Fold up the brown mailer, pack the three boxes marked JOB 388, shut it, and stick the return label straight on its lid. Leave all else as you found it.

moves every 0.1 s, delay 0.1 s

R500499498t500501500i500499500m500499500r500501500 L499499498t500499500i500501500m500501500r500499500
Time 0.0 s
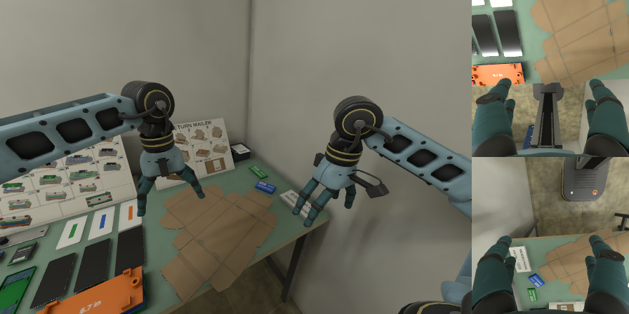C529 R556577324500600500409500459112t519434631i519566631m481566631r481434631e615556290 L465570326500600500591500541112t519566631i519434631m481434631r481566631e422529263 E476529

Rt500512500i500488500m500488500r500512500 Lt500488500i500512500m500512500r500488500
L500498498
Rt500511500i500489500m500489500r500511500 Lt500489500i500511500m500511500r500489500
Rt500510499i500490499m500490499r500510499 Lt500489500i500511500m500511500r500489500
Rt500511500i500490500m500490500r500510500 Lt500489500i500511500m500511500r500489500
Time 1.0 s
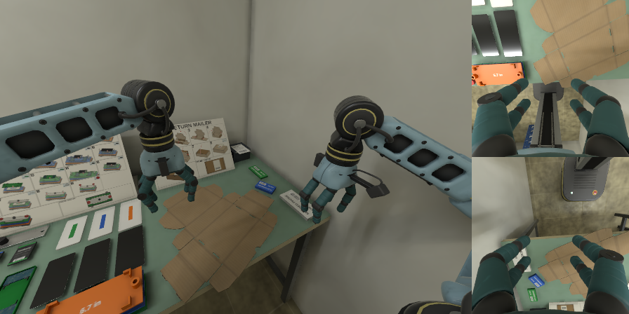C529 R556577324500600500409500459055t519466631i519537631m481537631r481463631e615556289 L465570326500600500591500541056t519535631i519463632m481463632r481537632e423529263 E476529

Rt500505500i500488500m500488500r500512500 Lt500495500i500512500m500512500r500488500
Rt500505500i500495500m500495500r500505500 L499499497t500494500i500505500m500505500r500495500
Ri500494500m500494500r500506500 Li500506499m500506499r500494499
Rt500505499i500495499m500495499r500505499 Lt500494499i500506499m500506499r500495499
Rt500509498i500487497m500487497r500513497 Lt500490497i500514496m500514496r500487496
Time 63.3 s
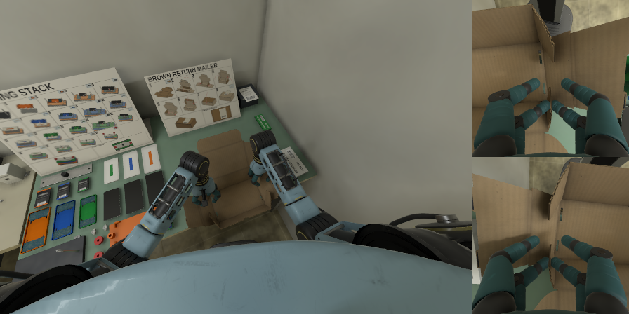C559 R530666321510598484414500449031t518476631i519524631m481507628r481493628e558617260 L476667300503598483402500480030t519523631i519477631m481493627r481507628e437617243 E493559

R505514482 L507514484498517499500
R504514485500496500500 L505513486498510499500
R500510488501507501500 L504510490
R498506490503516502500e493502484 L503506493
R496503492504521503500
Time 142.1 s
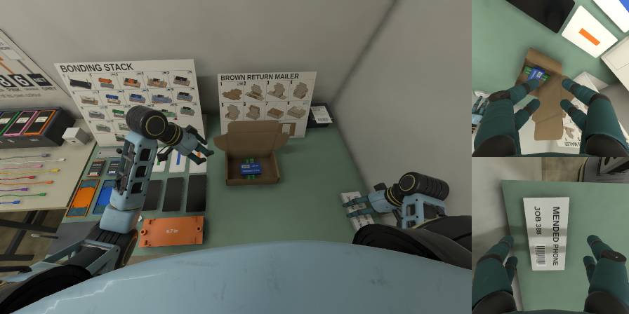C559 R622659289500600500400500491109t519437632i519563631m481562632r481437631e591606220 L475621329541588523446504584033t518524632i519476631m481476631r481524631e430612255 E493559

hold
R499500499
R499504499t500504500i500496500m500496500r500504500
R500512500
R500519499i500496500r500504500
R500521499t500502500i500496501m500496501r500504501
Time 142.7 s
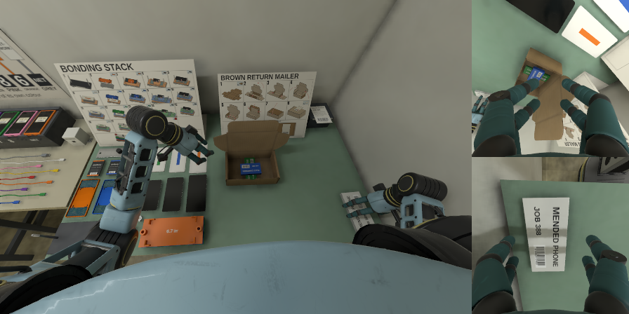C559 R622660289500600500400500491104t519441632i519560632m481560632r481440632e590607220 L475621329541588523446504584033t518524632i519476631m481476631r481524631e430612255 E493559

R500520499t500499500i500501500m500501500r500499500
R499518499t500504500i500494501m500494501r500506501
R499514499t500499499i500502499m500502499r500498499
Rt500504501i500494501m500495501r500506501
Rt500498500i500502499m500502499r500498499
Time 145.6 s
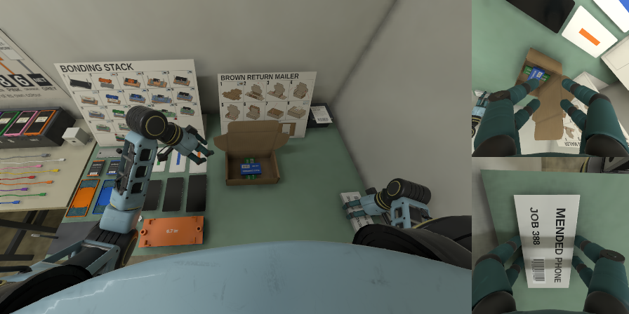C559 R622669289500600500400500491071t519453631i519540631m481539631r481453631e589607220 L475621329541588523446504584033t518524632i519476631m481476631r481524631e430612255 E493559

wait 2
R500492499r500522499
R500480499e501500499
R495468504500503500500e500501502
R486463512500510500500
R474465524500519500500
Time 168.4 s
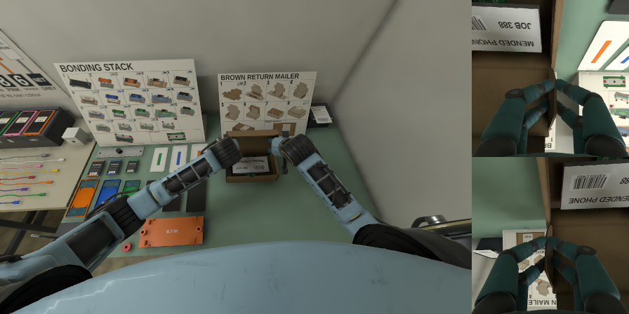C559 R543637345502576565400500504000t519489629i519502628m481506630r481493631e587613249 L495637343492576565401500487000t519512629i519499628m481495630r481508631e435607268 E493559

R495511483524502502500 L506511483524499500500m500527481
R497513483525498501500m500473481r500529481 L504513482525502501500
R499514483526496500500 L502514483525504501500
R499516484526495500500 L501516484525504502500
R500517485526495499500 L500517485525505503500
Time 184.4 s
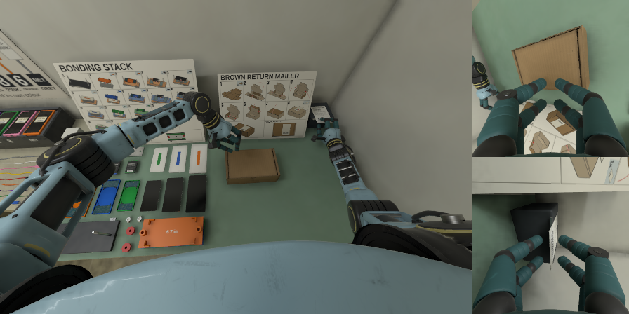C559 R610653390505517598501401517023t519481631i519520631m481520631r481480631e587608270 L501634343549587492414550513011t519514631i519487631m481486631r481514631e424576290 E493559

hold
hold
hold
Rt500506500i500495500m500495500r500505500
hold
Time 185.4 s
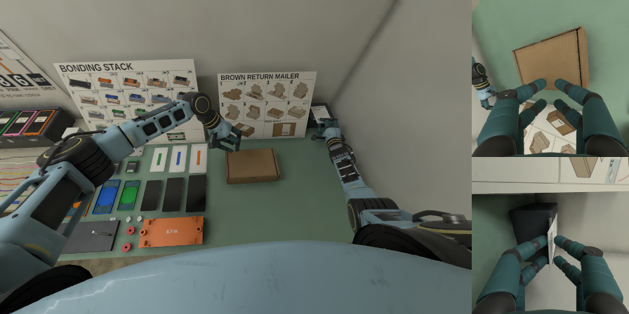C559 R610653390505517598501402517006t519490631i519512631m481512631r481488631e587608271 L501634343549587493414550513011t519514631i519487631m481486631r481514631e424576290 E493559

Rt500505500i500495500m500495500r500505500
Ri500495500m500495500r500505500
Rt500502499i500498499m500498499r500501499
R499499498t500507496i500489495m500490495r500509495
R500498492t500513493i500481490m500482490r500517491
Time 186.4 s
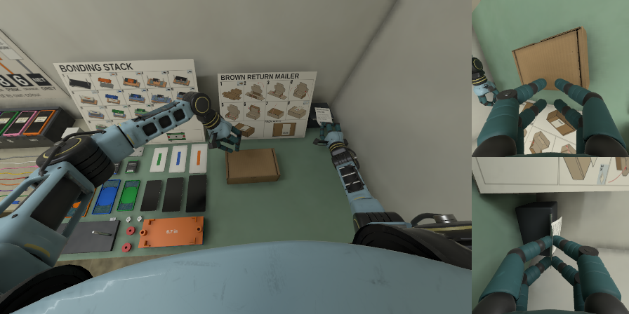C559 R611652383505518598501402518000t518498629i519508631m481506630r481495630e589610263 L501634343549587493414550513011t519514631i519487631m481486631r481514631e424576290 E493559

R487480455498500500500
R472478456495499500500
R455478461492499500500
R443480466490499501500
R435482471488499501500
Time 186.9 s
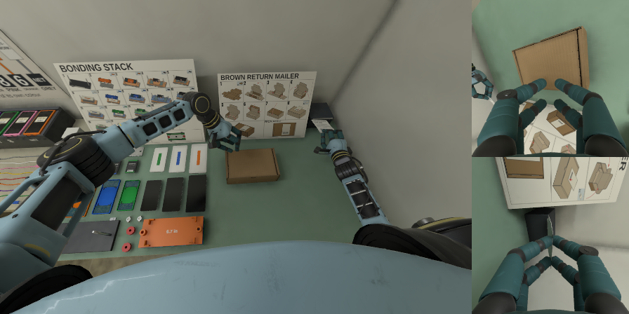C559 R602645366505524597501403524000t518497630i519508631m481506630r481495630e594610241 L501634343549587492414550513011t519514631i519487631m481486631r481514631e424576290 E493559

R432483473487499501500e505494481
R431484474487499501500e503495488
R432484474487498501500e499499494
R432484474487498500500e493503498
R433484474488498500500e487507501
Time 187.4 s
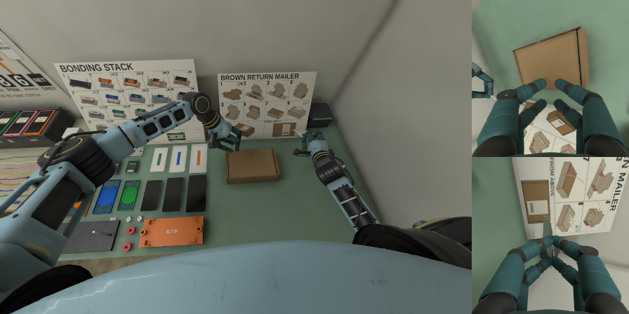C559 R576639356504541591502409541000t518497630i519508631m481506630r481495630e595608232 L501634343549587492414550513011t519514631i519487631m481486631r481514631e424576290 E493559

R435486473489499500500e481510501
R437488472491499501500
R440490471493499501500
R443492471
R445494470
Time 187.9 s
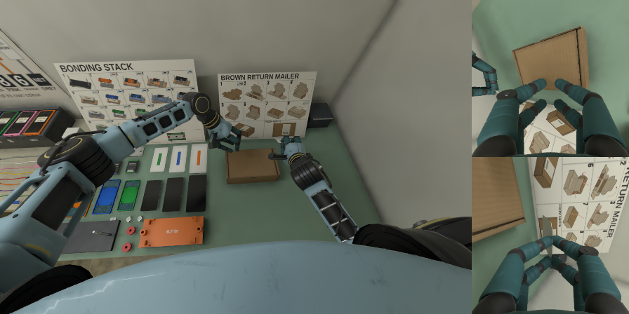C559 R552635345503552585502415552000t518497630i519508631m481506630r481495630e587612231 L501634343549587492414550513011t519514631i519487631m481486631r481514631e424576290 E493559

R446496469499500500500
R447496469499500500500e467505486
R449498469t500511494i500475484
R458506473498500500500
R470515477497500501500
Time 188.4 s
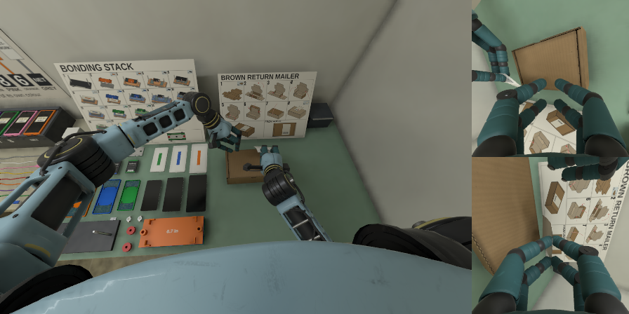C559 R531634333503554584501416554000t518497630i519508631m481506630r481495630e574614225 L501634343549587492414550513011t519514631i519487631m481486631r481514631e424576290 E493559

R483523483496499501500
R493526488495499501500
R498521492
Rr500518489
R500504498499500500500
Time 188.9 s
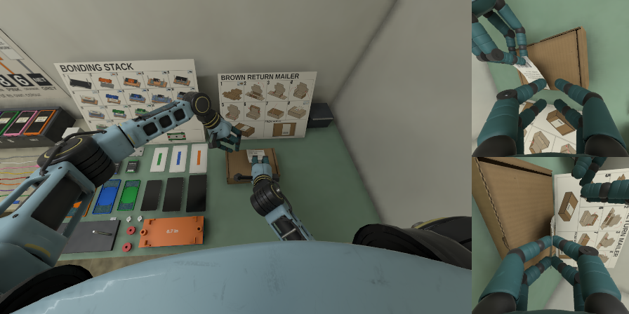C559 R525642328502558581502419558000t518497630i519508631m481506630r481495630e570614221 L501634344549587493414550513011t519514631i519487631m481486631r481514631e424576290 E493559

hold
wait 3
R501500499
R502500499
hold
hold
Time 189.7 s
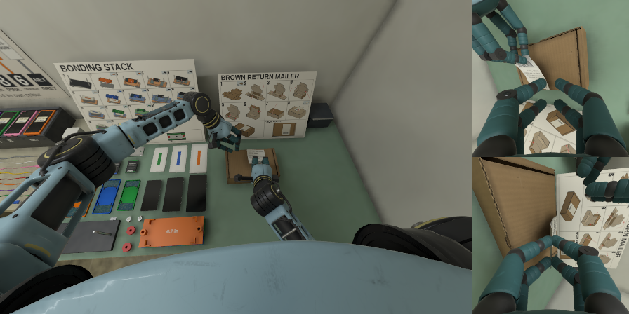C559 R525643328502559581502419559000t518497630i519508631m481506630r481496629e570614222 L501634344549587493414550513011t519514631i519487631m481486631r481514631e424576290 E493559

hold
Rt500511495i500475484m500478487r500517490
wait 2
R502503496500497500500 L516506498
R503506494499495500500 L533512497
R504510493498495500500 L548518496
R503512494497497500500 L553520496
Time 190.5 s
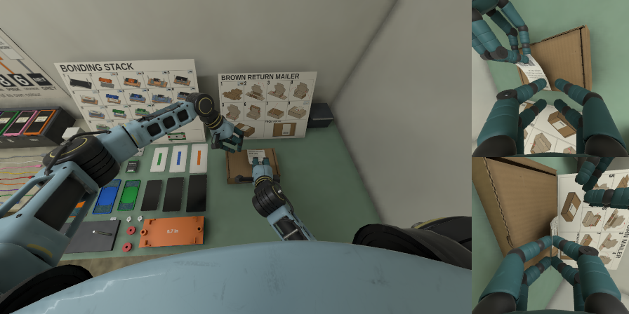C559 R526644327500559581500419559000t518497630i519507631m481506630r481495629e573613221 L507637343549587492414550513011t519514631i519487631m481486631r481514631e431578292 E493559

R502514495496498500500 L547523496
R500514495 L538525496
R499510496497500500500 L524526496
R499506497 L512526496
L504522497
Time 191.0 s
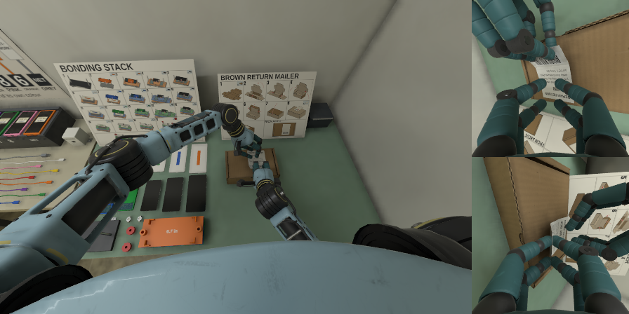C559 R526649325498563578499422563000t518497630i519507631m481506630r481495629e573613221 L523646342549587492414550513011t519514631i519487631m481486631r481514631e446581291 E493559

R500500499500500500500 L501518498
L500513499
L500511499
L500510499t500502501
Lt500504502r500505502
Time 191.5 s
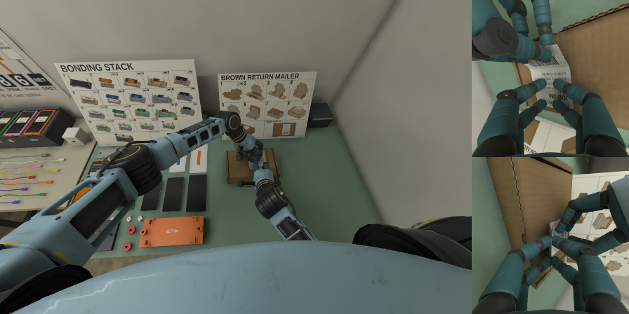C559 R527650325498563578498422563000t518496631i519507630m481506630r481495629e574613222 L523652342549587493414550513007t519510629i519487631m481486631r481509629e449583291 E493559

Lt500506503r500507503
Lt500508503r500509503
Lt499509504r500511504
Lt499510504r500512504
Lt499511505r500513505
Lt499512505r500514505
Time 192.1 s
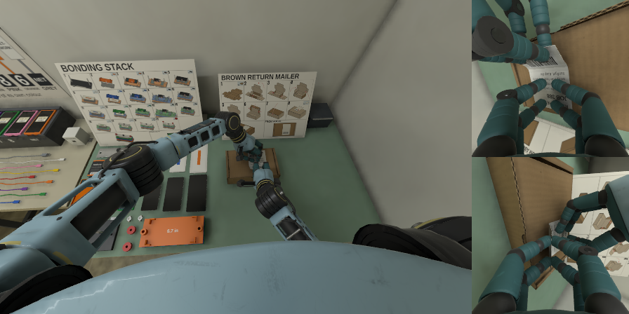C559 R527650326498563578498422563000t518496631i519507630m481506630r481495629e574613222 L523652343549587492414550513006t519509629i519487631m481486631r481508629e449583291 E493559

Lt499512505r500515505
L501507498500500500500t499513504r500515505
Rt500510495i500482489m500483491r500513494 Lt499513504r500516505
Rt500503498i500493497m500494497r500504498 Lt499514504r500517505
Rt500499500i500501500m500501500r500499500
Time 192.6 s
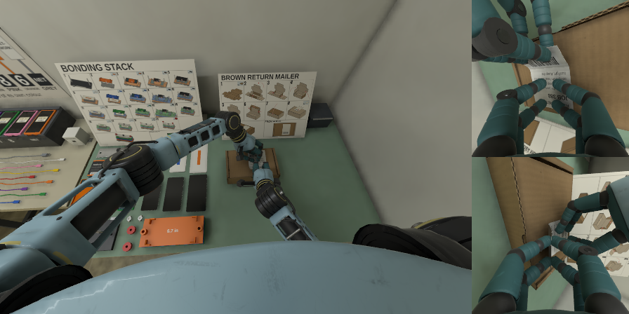C559 R526650326498563578498422563000t518495631i519506630m481506630r481495630e574613222 L523652343549587492414550513008t519511630i519487631m481486631r481510629e449583291 E493559

Rt500497500i500503500m500503500r500497500 Lt500515504r500518505
Rt500496500i500506500m500505500r500495500 Lr500519505
Rt500490499i500510500m500510500r500490500 Lt500515504
Rt500490499i500507501m500507501r500489500 L500508499t500515504r500519505
Rt500491499r500489500 Lt499516504r500520505
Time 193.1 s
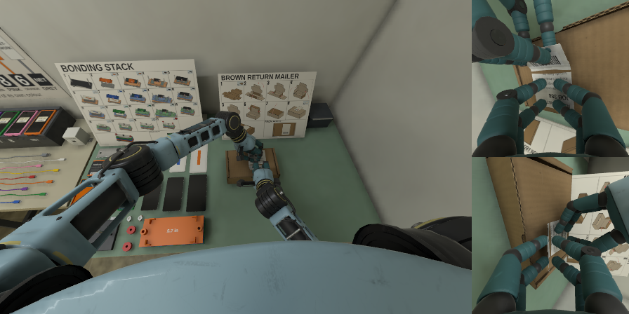C559 R526650326498563578499422563011t519486632i519513631m481513631r481487631e573613222 L524652343550587493414550513010t519512630i519487631m481486631r481511630e449583291 E493559

Rr500492500 Lr500520505
Rt500499499i500501500m500501500 Lr500520506
Rt500504499i500494498m500494498r500506499 Lt500516504r500521506
Rt500511497i500485494m500485494r500517495
Rt500516494i500478489m500478489r500526490 L499509499
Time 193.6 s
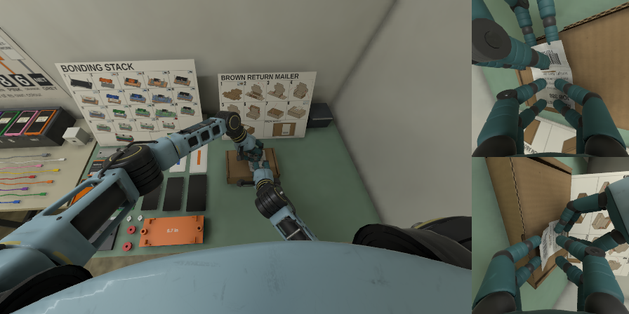C559 R526650326498563578499422563019t519480631i519515631m481515631r481478631e573613222 L524652343550587493414550513011t518513631i519487631m481486631r481512630e449583291 E493559

R500500499t500514494i500481490m500481490 Lt500515504r500521505
R500499498t500508498i500491497m500491497r500512495
R500498497t500503500i500499501m500498500r500506498 Lr500522505
R501496495t500501501i500501502m500501502r500502500
R503493492t500499500i500503501m500502501r500501500 Lr500522505
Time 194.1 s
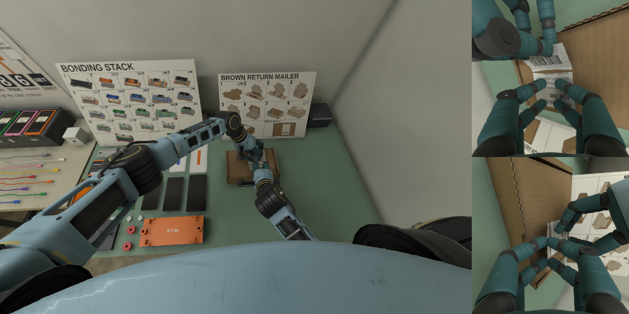C559 R526650326498563578499422563000t519489629i519503627m481503627r481490629e573613222 L524651343550587493414550513011t519514631i519487631m481486631r481513631e449583291 E493559

R505490489t500498500i500504501m500504501r500499500
R509485486t500499500i500505502m500505502r500499500
R514480483i500505502m500505502r500500499 Lr500523505
R521475484i500503502m500503502e522489487
R529471489 Lr500525505e503499500
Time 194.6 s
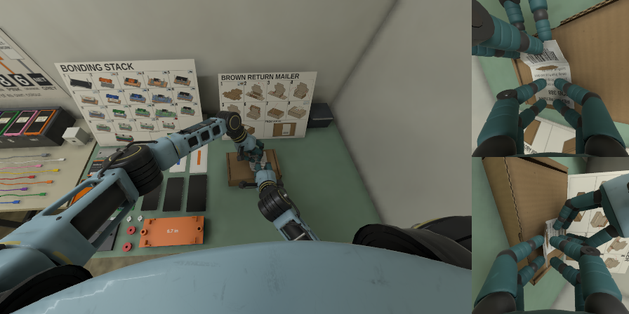C559 R528647323498563578499422563008t519483632i519507629m481507629r481482632e576612219 L524651342550586492415550513010t519513631i519487631m481486631r481512631e449583291 E493559

R541475500t499504498i500506501m500506501r500502499 Lt498517503
R551484516t499499500i500508501m500508501r500498501
R558493530i500507501m500507501r500498501
R561497537 Lr500525504
R563499540
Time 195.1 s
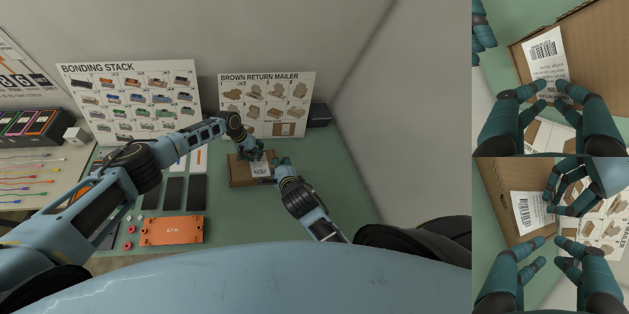C559 R547639326498563578499422563015t518484631i519515631m481515631r481485631e592606222 L524651343550586493415550513012t518515631i519487631m481486631r481513631e448582292 E493559

R561499538e541483524 L497509501
R544498529 L497500500
R525498517 L497492498t500514503
L497489489t500512503
L497490478t500503501i500501500m500501500r500509502
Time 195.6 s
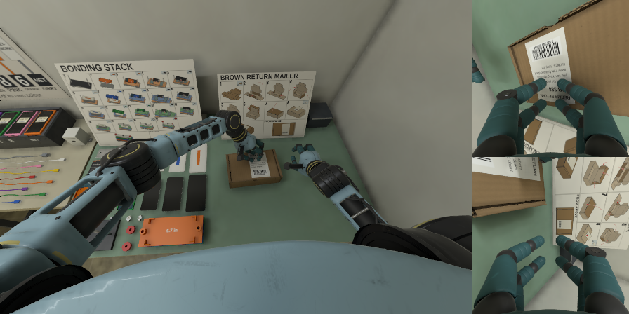C559 R564638337497563578499422563016t518484631i519516631m481516631r481484631e602602227 L523650342549587493414550513017t518520632i519487631m481486631r481518632e446582292 E493559

L498496470t501488497i500506498m500507498r500487497
L500501470t501480493i500514494m500514494r500473490
L501507479t501479492i500519491m500519491r500467486
L501512488t500499500i500495502m500495502r500498499
L500515495
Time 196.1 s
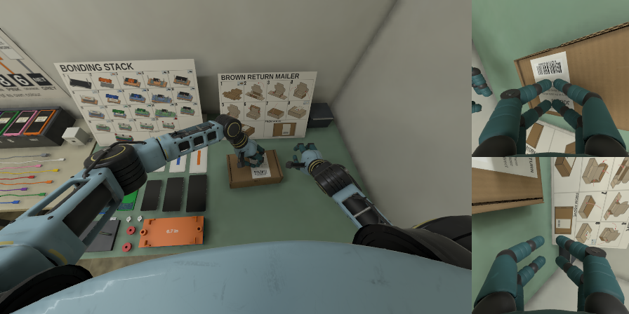C559 R566638337498563578499422563016t518484631i519516631m481516631r481484631e603601227 L524649333549587493414550513000t519509629i519497627m481496627r481507629e439583290 E493559

L499515498
Lt500502501
L498507499r500504502
Lt500504502r500507502
Lt500506502m500499500r500509503
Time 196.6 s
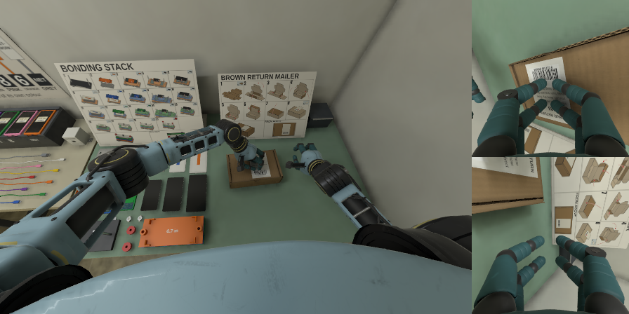C559 R566638337498563578499422563016t518484631i519516631m481516631r481484631e603601227 L524653333549587493414550513007t519510629i519487631m481487631r481508629e440585290 E493559

Lt500507503r500510503
Lt500508503r500511504
Lt500509503r500513504
Lt500510504r500514505
Rt500494500i500506500m500506500r500494500 L500502499t500516503i500494500m500494500r500521504
R501497498t500482500i500518500m500518500r500482500 L500486499t500531502i500482500m500483500r500536502
R502493496t500474500i500526500m500526500r500474500 L496469499t500547499i500471500m500472500r500552498e486485507
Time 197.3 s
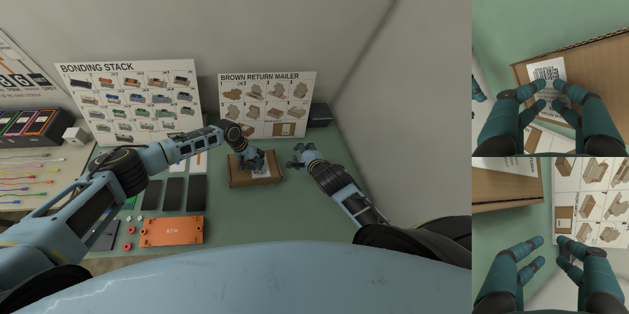C559 R565638337498563578499422563027t518478631i519521631m481521631r481479631e603601227 L524651333550587492415550513019t519517631i519482631m481481631r481515630e440585290 E493559

R502490494 L480458498t500547496r500552495
R501489493 L463455494t500531494r500541491
R501488492 L447458491t500498500r500503499
R502488492 L437464489t500485503r500485503
R503488492 L432468489t500483504r500479505
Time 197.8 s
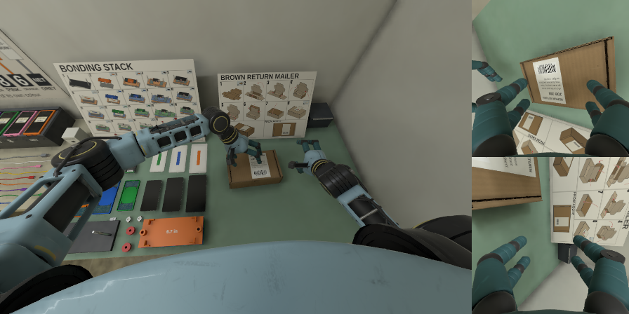C559 R567634334498563578499422563069t518457631i519542631m481542631r481458631e605599224 L511636331549587493414550513079t519553630i519457631m481458631r481558628e422578289 E493559

R504488493r500499500 L429471490r500485503e441483477
R503489493 L429472490e444481474
R503489494 L432474490t500498500
L450480492
hold
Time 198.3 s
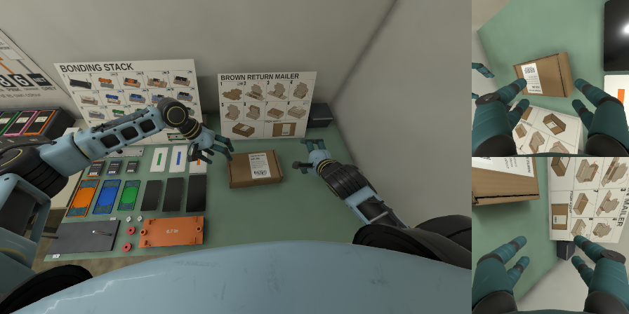C559 R568630332498563578499422563069t518457631i519542631m481542631r481458631e607596222 L485626327550587493414550513070t519543631i519457631m481458631r481543631e401572279 E493559

R501498498 L488495497
hold
L499499499
hold
L502500499t500494500i500506500m500506500r500494500
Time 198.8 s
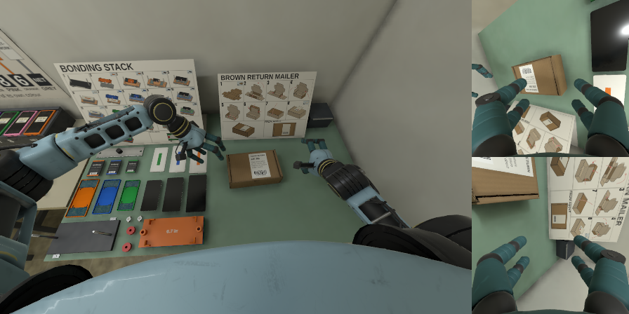C559 R568630332498563578499422563069t518457631i519542631m481542631r481458631e607596222 L482624327549587492414550513070t519543631i519457631m481458631r481543631e399571278 E493559

L517505499t500488500i500512500m500512500r500488500
L535511499500499500500t500488500r500488500
L549515500500498500500t500488500i500512500m500512500r500488500
L556517500t500488500i500512500m500512500r500488500
L558518500501498500500t500488500i500512500m500512500r500488500
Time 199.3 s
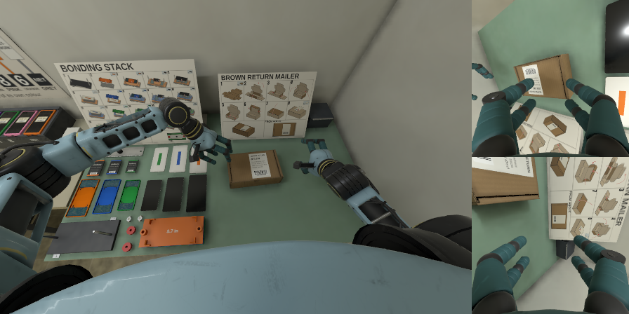C559 R568629332498563578499422563069t518457631i519542631m481542631r481458631e607596222 L495628327549587492414550512040t519527631i519471631m481472631r481529631e408574283 E493559

L558518499501498500500t500487500i500513500m500513500r500488500e543510519
L557518499501497499500t500494500i500511500m500506500r500489500e545509517
L557518499t500494500i500506500m500506500r500495500
L555519499500497499500t500499500m500502500r500497500
L551520499t500494498i500507497m500509497r500494497
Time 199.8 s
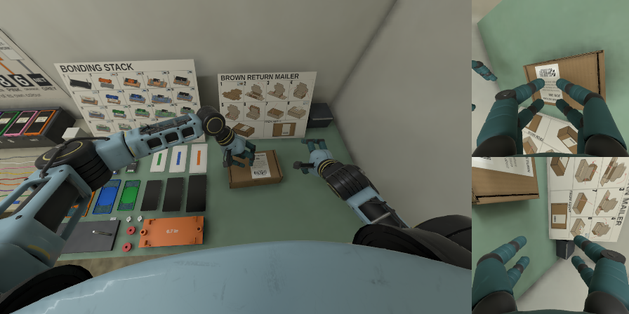C559 R568630332498563578499422563069t518457631i519542631m481542631r481458631e607596222 L517636328550587494414550510014t519515631i519484631m481483631r481517631e426579290 E493559

L539523499501498500500t500499500i500502500m500502500r500499500
L526527499i500501500m500502500r500498500
L513529499m500499501
L505528499
L500524499
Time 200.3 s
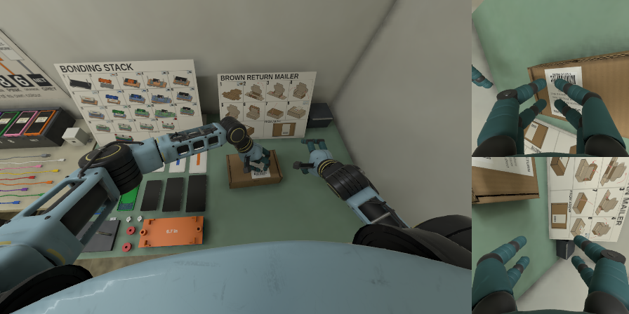C559 R568630332498563578499422563069t518457631i519542631m481542631r481458631e606596222 L528647328550587495414550508011t519514631i519486631m481486631r481514631e437583290 E493559

L499520499
L499517499
L499514499
L499510498
Lr500503501
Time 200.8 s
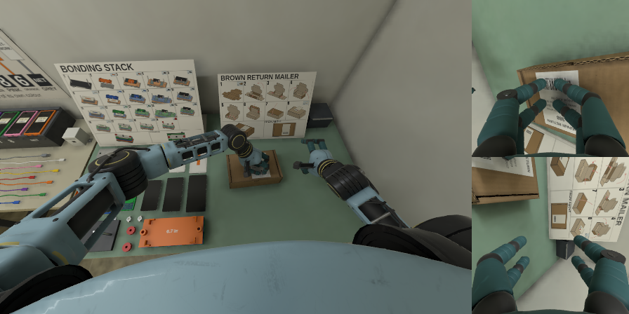C559 R568630332498563578499422563069t518457631i519542631m481542631r481458631e607596222 L528653328550587495414550508009t519512630i519486631m481486631r481511630e439586289 E493559

Lt500504501r500505502
Lr500507503
Lt500506502r500508504
Lt500507503r500509504
Lt500508503r500511504
Lt500509503r500512504
L501502498t501516503i500494500m500494500r500519504
L501488499t501531502i500482500m500482500r500534503e497493504
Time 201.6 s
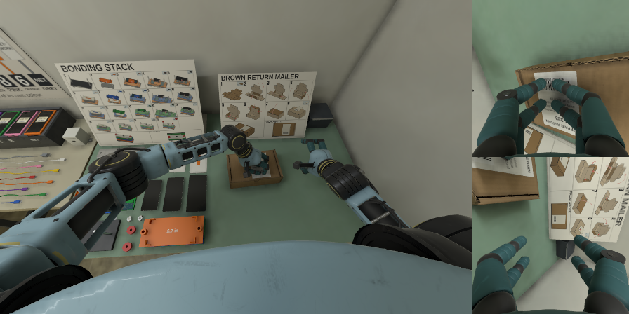C559 R568630332498563578499422563069t518457631i519542631m481542631r481458631e607596223 L528653328550587496414550509008t518510630i519486631m481486631r481509629e440586289 E493559

L498473498t501544499i500472500m500472500r500550499e490487507
L488462498t500546496i500476500r500551495e478483507
L475458496t500535494r500542492e468482505
L462461493t500503499r500511497
L450467490t500487503r500488503
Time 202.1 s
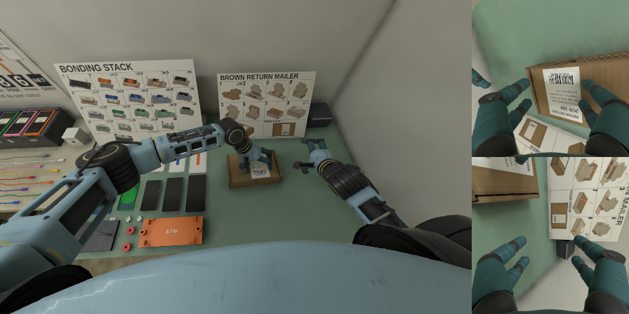C559 R568630332498563578499422563069t518457631i519542631m481542631r481458631e606596222 L524641327550587496414550508086t519561627i519459631m481459631r481563627e430580290 E493559

L443473489t500482504r500480505
L440475489m500499500r500483503
L439476490r500490501
L438476490t500498500
L438477490e451482474
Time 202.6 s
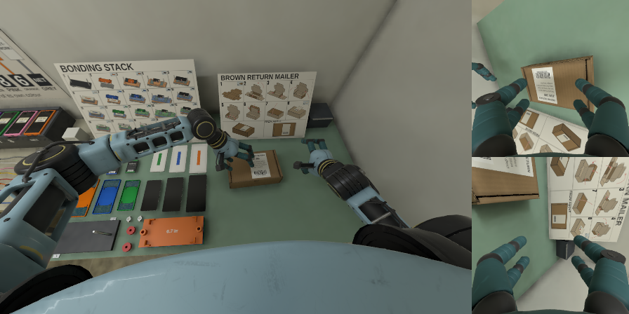C559 R568630332498563578499422563069t518457631i519542631m481542631r481458631e607596222 L503631324550587496414550508070t519544631i519458631m481458631r481544631e409576284 E493559

L441478489
L457484491
L475490494
hold
hold
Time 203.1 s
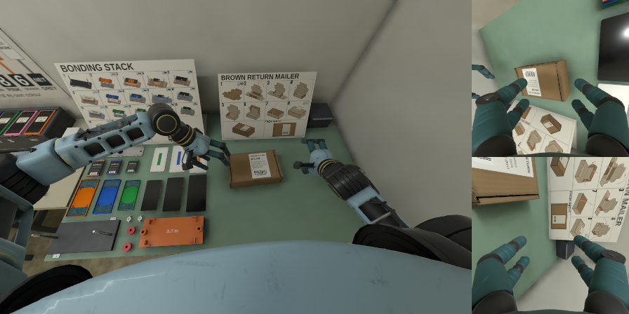C559 R568629332498563578499422563069t518457631i519542631m481542631r481458631e607596222 L485625321550586496414550508069t519543631i519458631m481458631r481543631e398571276 E493559

hold
hold
L499499499
hold
hold
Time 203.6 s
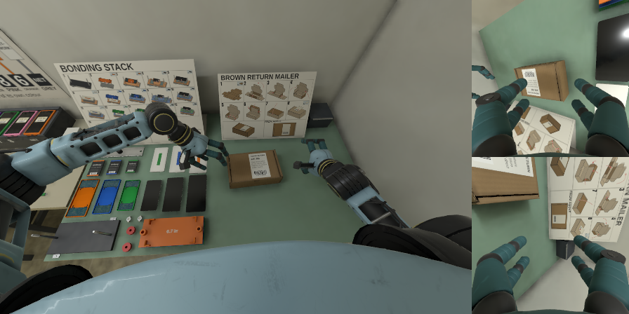C559 R568629332498563578499422563069t518457631i519542631m481542631r481458631e607596222 L485624321550587495414550508069t519543631i519458631m481458631r481543631e397571276 E493559

hold
hold
hold
hold
hold
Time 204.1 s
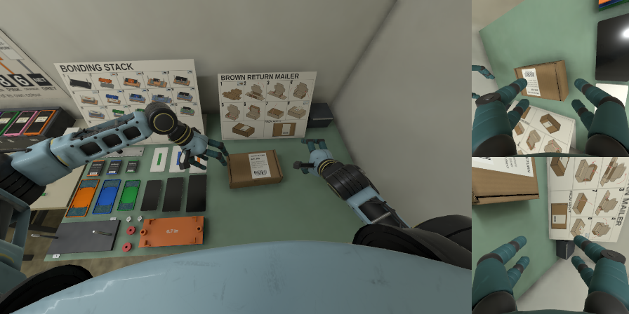C559 R568630332498563578499422563069t518457631i519542631m481542631r481458631e607596222 L485624321550587495414550508069t519543631i519458631m481458631r481543631e397571276 E493559

done
